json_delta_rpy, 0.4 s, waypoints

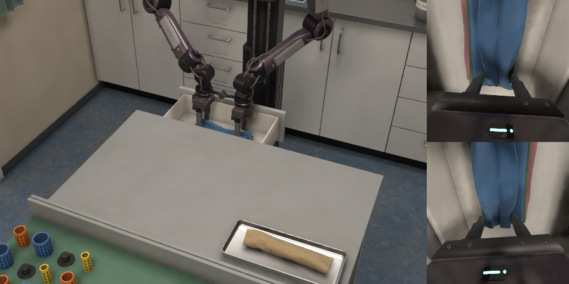R 285 -112 743, 12 0 -99, 99 -1 12, 60. L 287 54 741, 12 0 -99, -99 0 -12, 60. Base. Camera 1916 694 2069, -71 -33 -62, -41 91 -1

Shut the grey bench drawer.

{"right": {"position": {"x": -6.3, "y": -0.7, "z": 0.0}, "rotation": {"roll": -0.1, "pitch": 3.5, "yaw": 0.1}, "grip": 0.63}, "left": {"position": {"x": -8.1, "y": -1.5, "z": 0.0}, "rotation": {"roll": 0.0, "pitch": 3.4, "yaw": 0.0}, "grip": 0.64}, "base": {"forward": 0.0, "left": -0.5, "turn_left": 0.0}}
